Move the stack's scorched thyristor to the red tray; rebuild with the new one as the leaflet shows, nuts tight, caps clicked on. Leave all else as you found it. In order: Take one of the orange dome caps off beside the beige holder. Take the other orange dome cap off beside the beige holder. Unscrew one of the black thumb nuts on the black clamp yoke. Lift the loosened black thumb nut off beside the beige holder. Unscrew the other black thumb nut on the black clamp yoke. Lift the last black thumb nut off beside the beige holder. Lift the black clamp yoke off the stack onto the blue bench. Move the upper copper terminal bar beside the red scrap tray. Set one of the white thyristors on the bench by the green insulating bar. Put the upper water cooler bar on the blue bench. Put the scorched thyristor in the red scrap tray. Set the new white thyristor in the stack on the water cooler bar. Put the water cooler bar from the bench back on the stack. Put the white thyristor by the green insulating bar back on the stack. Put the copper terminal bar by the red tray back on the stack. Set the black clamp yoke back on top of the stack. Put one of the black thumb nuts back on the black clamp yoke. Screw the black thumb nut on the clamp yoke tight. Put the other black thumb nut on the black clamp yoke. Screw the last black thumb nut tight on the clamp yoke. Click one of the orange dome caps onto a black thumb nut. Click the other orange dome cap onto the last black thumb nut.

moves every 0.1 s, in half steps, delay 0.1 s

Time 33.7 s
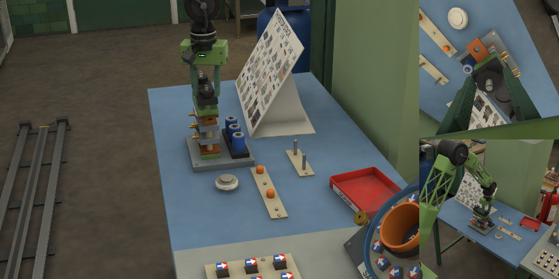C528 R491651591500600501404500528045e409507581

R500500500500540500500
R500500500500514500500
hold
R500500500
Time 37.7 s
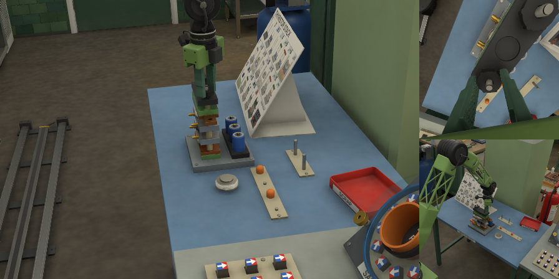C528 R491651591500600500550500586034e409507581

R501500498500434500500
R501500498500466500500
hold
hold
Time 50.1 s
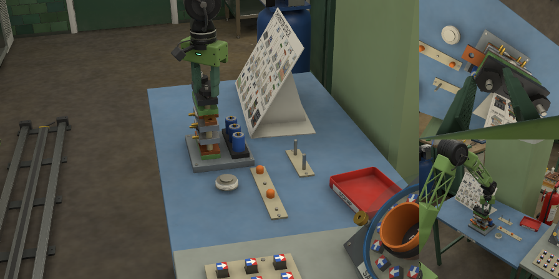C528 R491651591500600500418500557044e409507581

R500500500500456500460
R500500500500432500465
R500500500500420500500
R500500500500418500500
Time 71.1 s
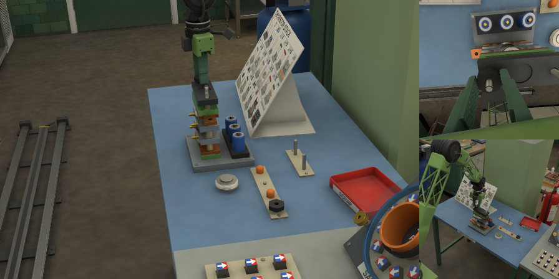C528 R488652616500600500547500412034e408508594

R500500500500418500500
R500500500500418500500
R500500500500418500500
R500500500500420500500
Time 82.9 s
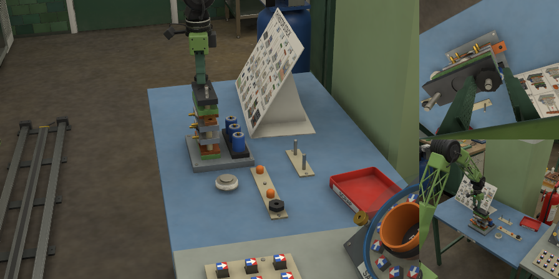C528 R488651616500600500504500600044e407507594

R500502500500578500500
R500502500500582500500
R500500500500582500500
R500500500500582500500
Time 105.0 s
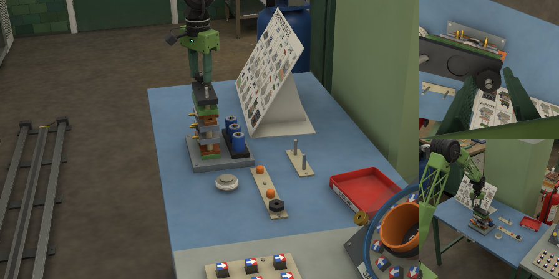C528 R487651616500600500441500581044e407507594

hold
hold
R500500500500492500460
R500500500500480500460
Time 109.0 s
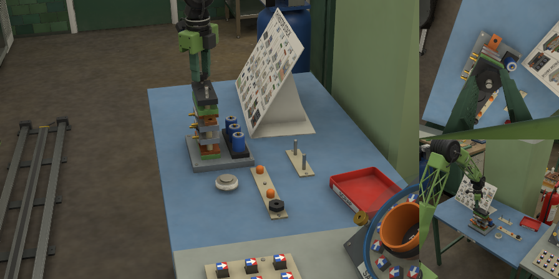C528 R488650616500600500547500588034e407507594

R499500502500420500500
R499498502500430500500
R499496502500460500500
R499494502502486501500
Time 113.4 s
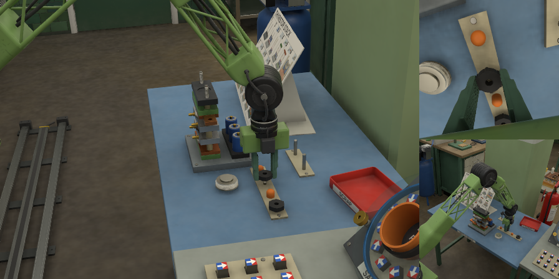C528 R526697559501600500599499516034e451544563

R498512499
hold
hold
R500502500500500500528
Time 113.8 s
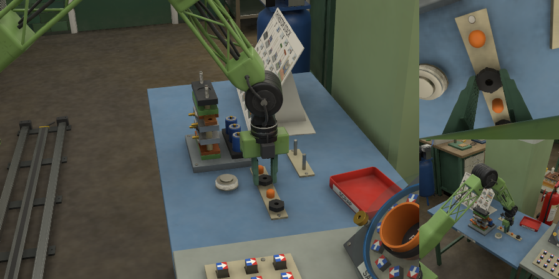C528 R526699559501600500599499516034e452546562

hold
hold
hold
hold
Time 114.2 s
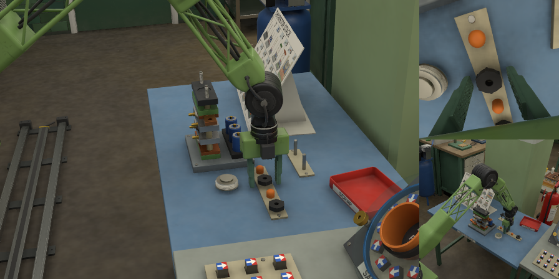C528 R526699559501600500599499516062e452546562

hold
R500486500
R500462500
R498432503
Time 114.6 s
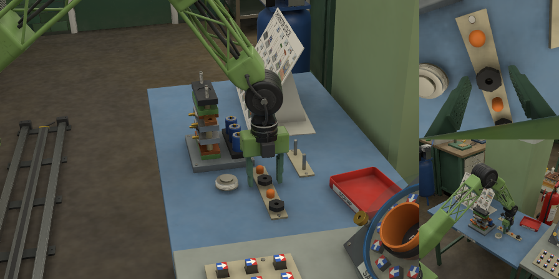C528 R526697559501600500599499516062e452546562

R493408510
R483396520
R475396529
R469400537
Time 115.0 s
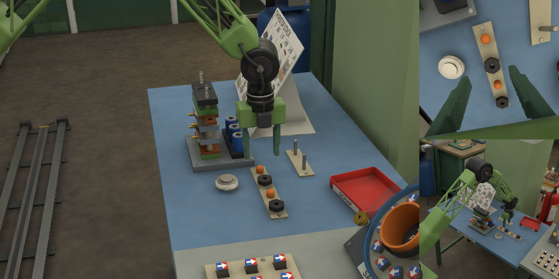C528 R523674563501600500599499516062e439531565

R463404545
R457408550
R454416555
R449422562
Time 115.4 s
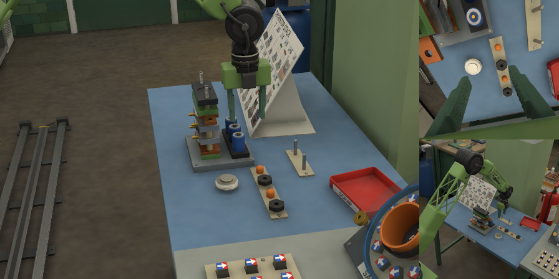C528 R515656572501600500599499516062e428520570

R447424565
R443430567
R440438571
R438454574
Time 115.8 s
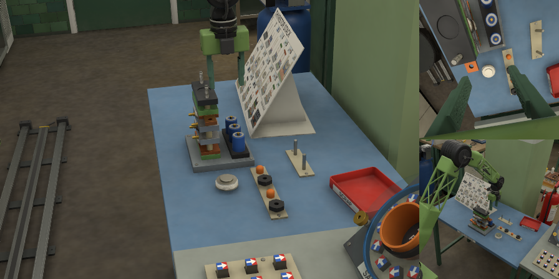C528 R503641586501600500599499516062e412509577

R439472572
R451500559
R469530537
R485558518
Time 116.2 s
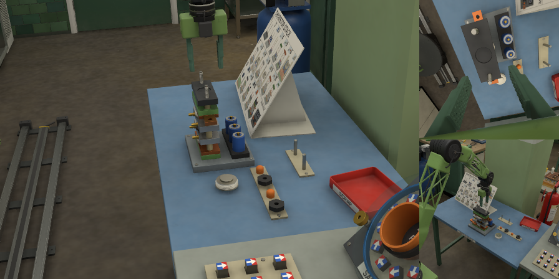C528 R491637600501600500599499516062e401502584

R494576508
R500584503
R500586500
R500576500
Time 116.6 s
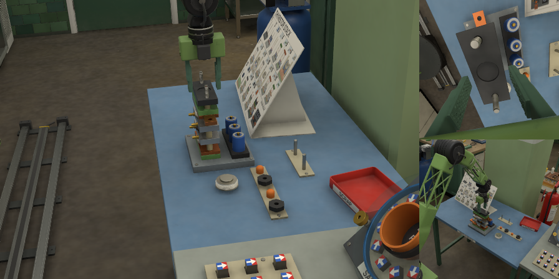C528 R490656602501600500599499516062e411509587

R500558500
R500536500
R500514500
hold
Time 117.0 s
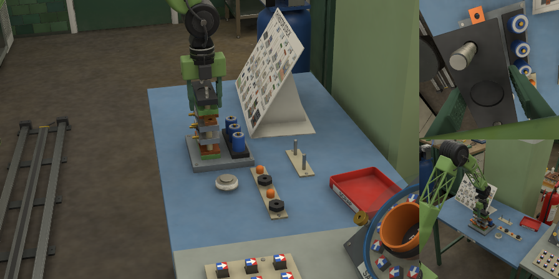C528 R490665602501600500599499516062e416513588

hold
hold
R500500500500500500460
R500500500500500500460
R500500500500500500460
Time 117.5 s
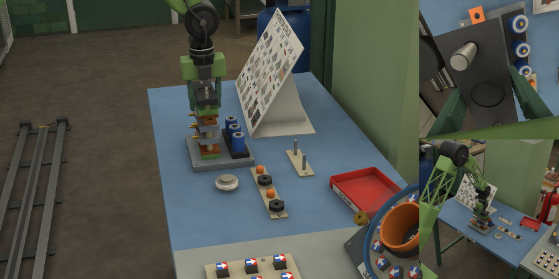C528 R490665602501600500599499516054e416513588

R500500500500500500490
R500500500500500500490
R500500500500500500490
R500488500
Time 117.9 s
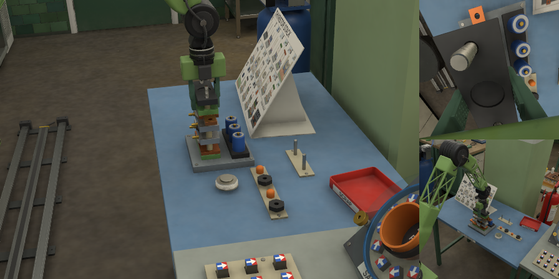C528 R490665602501600500599499516052e416513588

R500464500
R500430500
R500398500
R500386500
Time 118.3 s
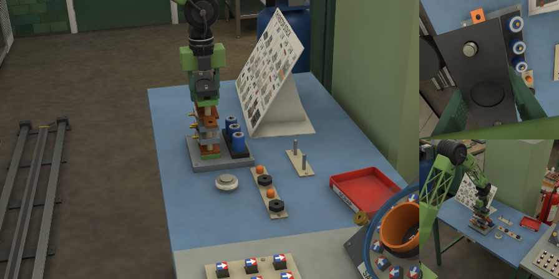C528 R490653602501600500599499516052e409507587

R500390500
R498408510500510500500
R494434530500522500500
R490458549500532500500
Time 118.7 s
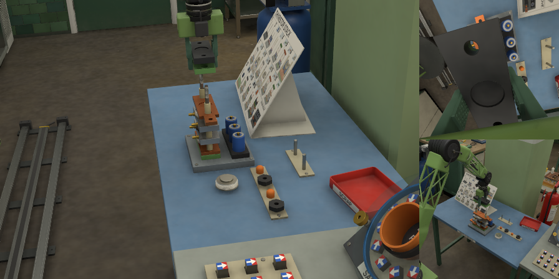C528 R489635603501600500599499510052e400502585

R485474563502536501500
R485492570502536501500
R485506570500536500500
R484516567500536500500
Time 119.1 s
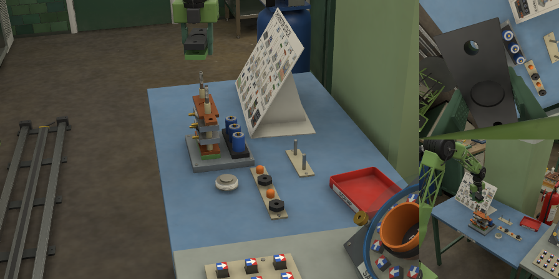C528 R486633619500600499598499480052e397501593

R485526563502536501500
R488536558502536501500
R489544554500536500500
R489548546501536498500
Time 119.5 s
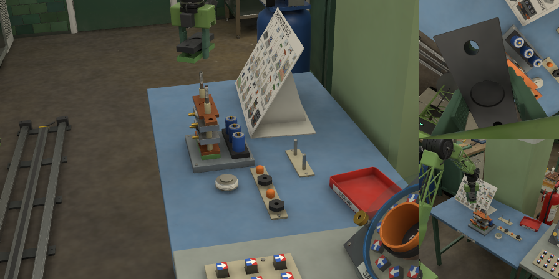C528 R483642632500600499589500454052e400504601

R490552539501536498500
R491556533503536500500
R493558531502536501500
R494560525500536500500
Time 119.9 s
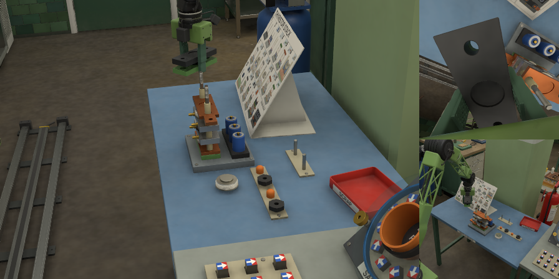C528 R481653639500600500575500433052e405508606

R495562521500536500500
R496564517501536498500
R495566514501536498500
R496564512501536498500
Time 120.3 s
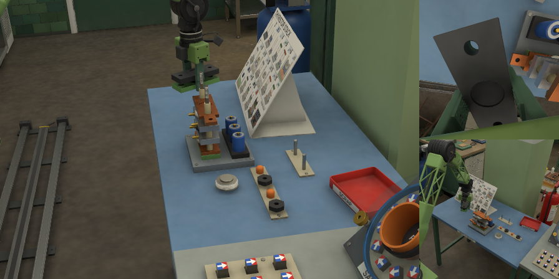C528 R481671644500600500550500414052e415517614

R497564508500536500500
R498566506500536500500
R498566503500536500500
R499562502501530498500
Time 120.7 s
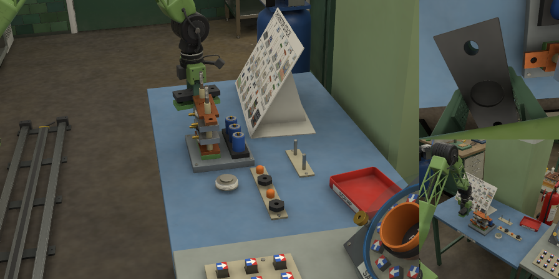C528 R480685645500600500528500404052e421524618

R500560500501518498500
R498552499
R498536499
R498516499
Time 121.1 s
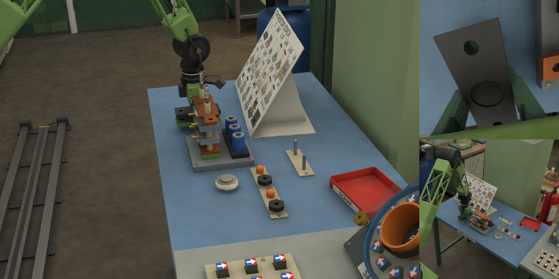C528 R480699645500600500517500401052e430534622

R500502500
hold
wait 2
R500494500
R500496500
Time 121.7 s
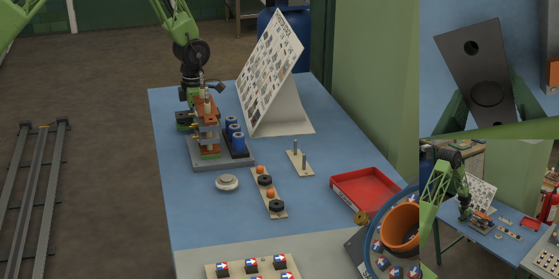C528 R480701645500600500517500401052e431535623

hold
hold
hold
R500500500500502500510
R500500500500502500508
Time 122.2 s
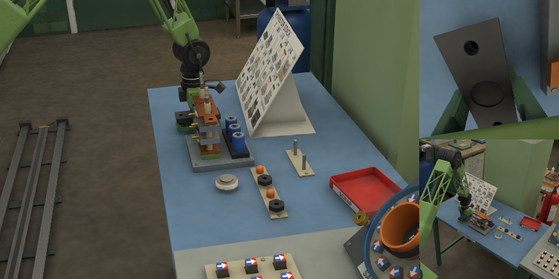C528 R480701645500600500517500401052e431535623

hold
hold
R500488500
R500464500
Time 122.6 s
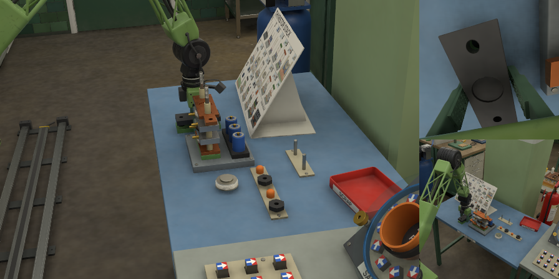C528 R480701645500600500516500401060e431535623

R498438499500496500500
R498418499500492500500
R500412497500484500500
R501420496500472500500
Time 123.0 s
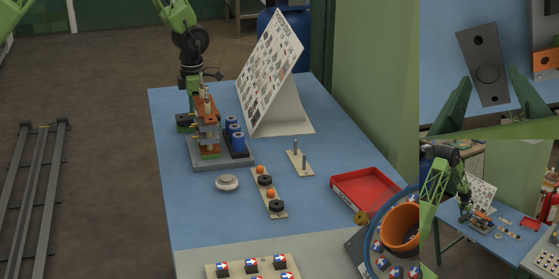C528 R480686645500600500520500402060e422524618

R502428494500464500500
R504430491500462500500
R503430485500462500500
R504432481499462502500
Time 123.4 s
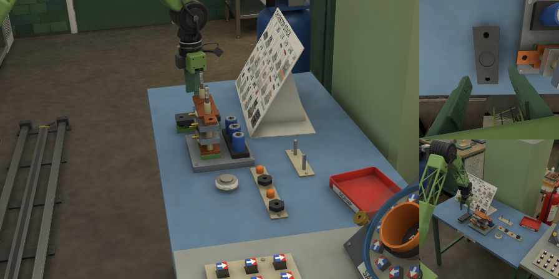C528 R481670643500600500545500411060e413516613

R505434476499464502500
R506436475500464500500
R506438470500462500500
R508440464500462500500
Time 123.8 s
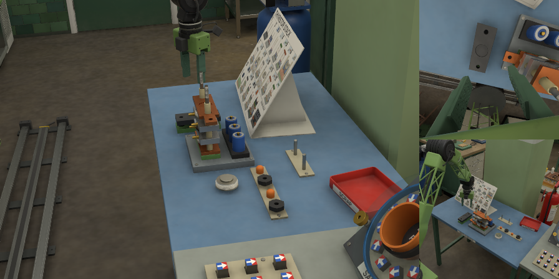C528 R482656638500600500569500427060e406509606

R509442460500462500500
R511444456500464500500
R512450452500464500500
R511454449499462502500
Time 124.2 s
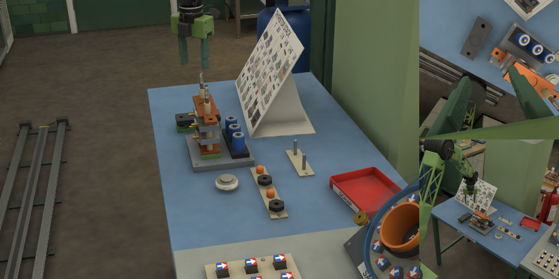C528 R484643629500600500586500449060e400504599

R512458445499462502500
R514464442500464500500
R513470436500464500500
R514480434500462500500
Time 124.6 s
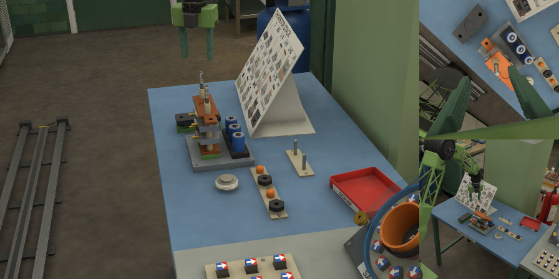C528 R486635618500600500596500472060e398502593

R514494434500462500500
R513510436498464499500
R511532449498466499500
R507554469500470500500
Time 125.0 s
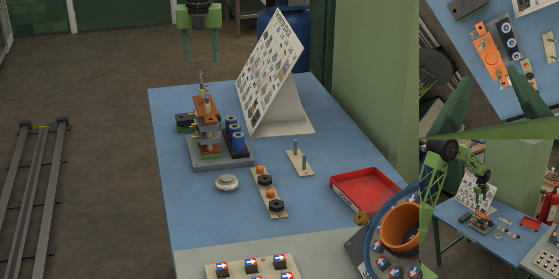C528 R489634604500600500600500501060e399501586

R503570485500478500500
R502578494
R501582498
R500584500
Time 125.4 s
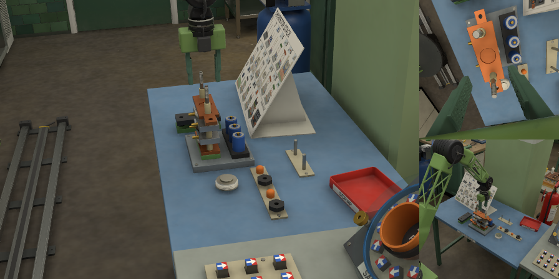C528 R490648600500600500599500517060e407506585

R499574502
R500556500
R500534500
R500512500
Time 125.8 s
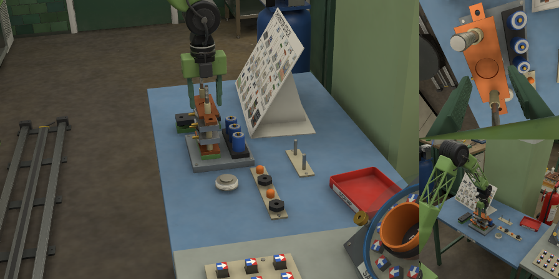C528 R490665600500600500599500517060e417513587

hold
hold
R500500500500500500460
R500500500500500500460
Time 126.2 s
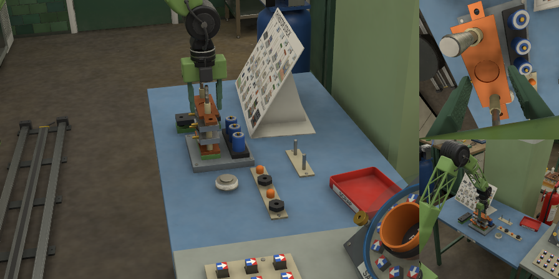C528 R490665600500600500599500516059e417513587

R500500500500500500460
R500500500500500500490
R500496500500500500490
R500476500500500500490
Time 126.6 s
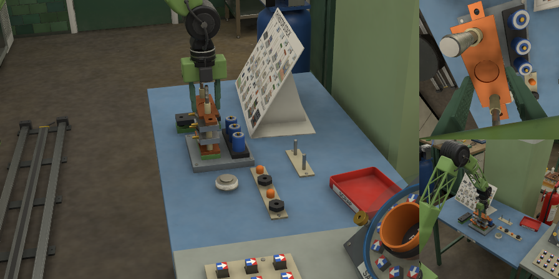C528 R490665600500600500599500516052e417513587

R500446500
R500412500
R500392500
R500396500
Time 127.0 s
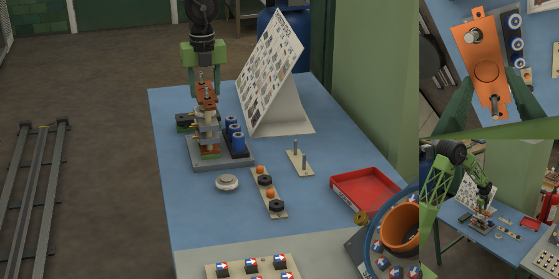C528 R490652600500600500599500516052e411509586

R502412497
R515444486
R531472470
R553500452
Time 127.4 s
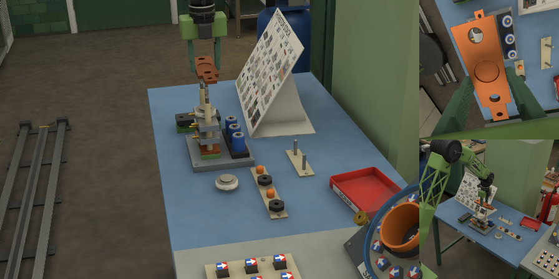C528 R493636597500600500599500517052e403503582

R567520437
R575532428
R575538428
R574544430
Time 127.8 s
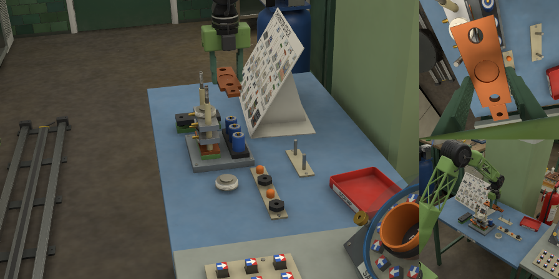C528 R509643582500600500599500517052e416511576

R574548430
R571550430
R570552432
R569554434
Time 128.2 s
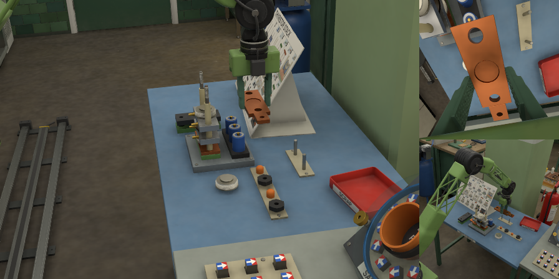C528 R523653569499600500599500517052e427520570

R571558435
R567562437
R565566438
R561570441
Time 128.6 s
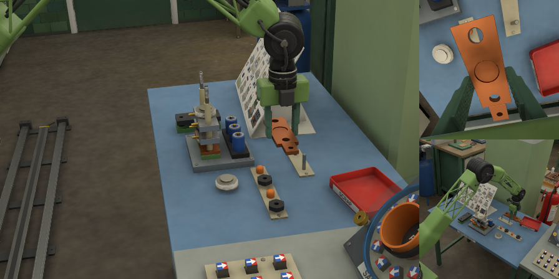C528 R539668553499600500599501517052e445538560

R558576445
R549586454
R540590464
R522586479
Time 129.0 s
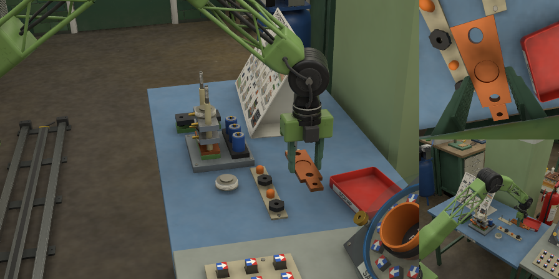C528 R549684544499600500599501516052e455551554

R509576491
R500556500
R499536502
R499514502
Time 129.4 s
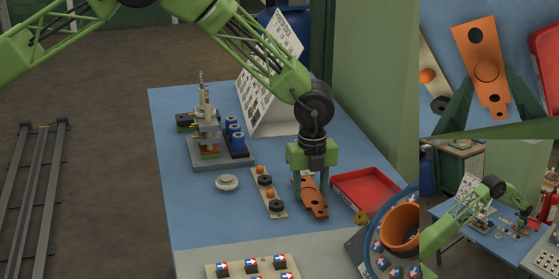C528 R551700542500600500599500516052e462562552

hold
hold
R500502500500500500510
R500502500500500500508
